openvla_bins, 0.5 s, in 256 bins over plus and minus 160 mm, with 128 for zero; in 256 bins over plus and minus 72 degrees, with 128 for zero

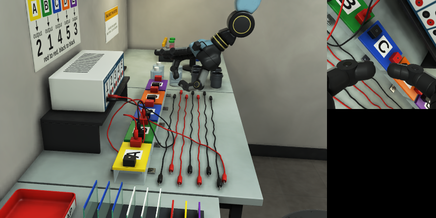R 48 -96 1157, -71 64 31, -49 -76 43, 15, tips 0 -20 158, 30 122 160, 0 18 160, -30 125 157. Base. Camera 550, 2 -92 -39

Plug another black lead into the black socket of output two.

194 85 216 147 126 89 26 128 128 128 128 128 128 128 128 128 128 128 128 128 128 128
